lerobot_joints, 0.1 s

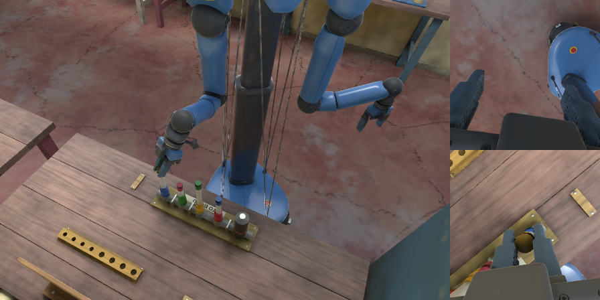R joints 24 -14 136 -17 -96 29, 352 -408 220, 25 -43 -87, -86 -51 0, 22. L joints 85 -9 122 0 -113 -70, 104 501 142, 0 0 -100, 26 -97 0, 94. Torso joints 835. Base. Camera 980 -251 1135, -61 7 -79, 8 100 3
{"right_j1.pos": 24.4, "right_j2.pos": -14.0, "right_j3.pos": 135.6, "right_j4.pos": -16.6, "right_j5.pos": -96.3, "right_j6.pos": 29.5, "right_grip.pos": 24, "left_j1.pos": 85.0, "left_j2.pos": -9.3, "left_j3.pos": 122.3, "left_j4.pos": 0.2, "left_j5.pos": -112.9, "left_j6.pos": -69.8, "left_grip.pos": 100, "t1.pos": 835.0, "forward.pos": 0.0, "left.pos": 0.0, "turn_left.pos": 0.0}

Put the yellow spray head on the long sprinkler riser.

{"right_j1.pos": 25.6, "right_j2.pos": -13.7, "right_j3.pos": 132.9, "right_j4.pos": -14.8, "right_j5.pos": -95.8, "right_j6.pos": 29.2, "right_grip.pos": 1, "left_j1.pos": 84.5, "left_j2.pos": -9.5, "left_j3.pos": 122.9, "left_j4.pos": 0.0, "left_j5.pos": -113.1, "left_j6.pos": -69.4, "left_grip.pos": 100, "t1.pos": 834.1, "forward.pos": 0.0, "left.pos": 0.2, "turn_left.pos": 0.0}
